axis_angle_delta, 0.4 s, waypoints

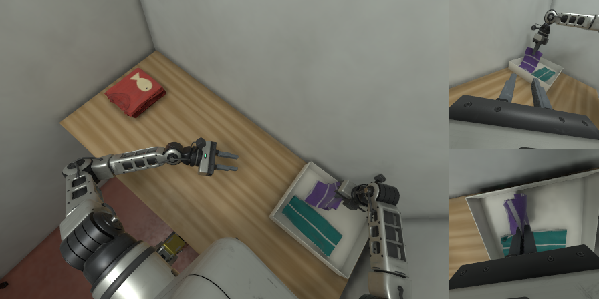R 610 -257 913, 12 1 -99, 5 -100 0, 4. L 434 123 977, 56 -81 -17, -82 -57 1, 32. Base. Camera 224 61 1653, 31 16 -94, 63 -77 8

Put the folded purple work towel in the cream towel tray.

right position: 0.0 -1.4 -0.9; rotation: -0.41 -0.90 0.12 0.4; gripper: 0.4
left rotation: 0.86 -0.52 0.02 0.1
